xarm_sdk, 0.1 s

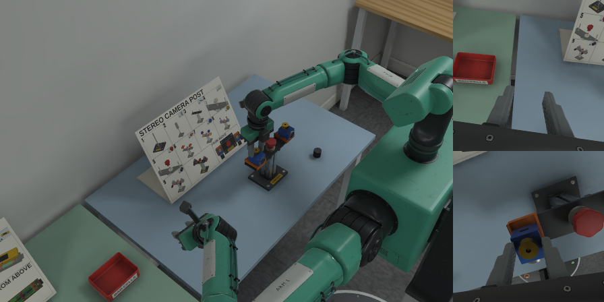R 572 -38 206, 0 -1 -100, -16 -99 0, 36. L 501 388 257, 74 -7 -67, -9 -100 0, 40. Base. Camera -154 943 1444, 46 -53 -71, -75 -66 0
right.set_servo_cartesian([572.2, -37.6, 205.8, 179.7, -0.2, -9.3])
right.set_gripper_position(279)
left.set_servo_cartesian([500.6, 388.4, 256.9, -179.9, -47.9, -5.5])
left.set_gripper_position(306)
base.move(0.0, 0.0, 0.0)

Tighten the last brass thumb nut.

right.set_servo_cartesian([571.9, -37.5, 205.7, 179.7, -0.2, -8.1])
left.set_servo_cartesian([500.7, 388.4, 256.9, -179.9, -47.9, -5.5])
